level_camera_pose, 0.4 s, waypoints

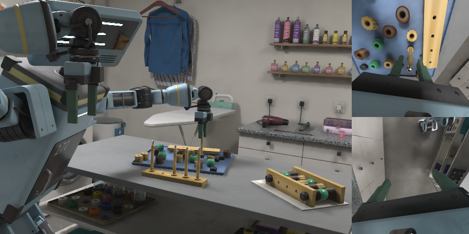R -211 145 911, 0 100 0, 14 0 99, 110. L 147 382 1903, 1 100 -1, 43 1 90, 36. Base. Camera 1338, 1 15 99, 100 -4 0
R447536478500600500514500599110 L537596726501600499543501590036 B500500500

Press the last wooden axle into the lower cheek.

L537602726501600499543500590036
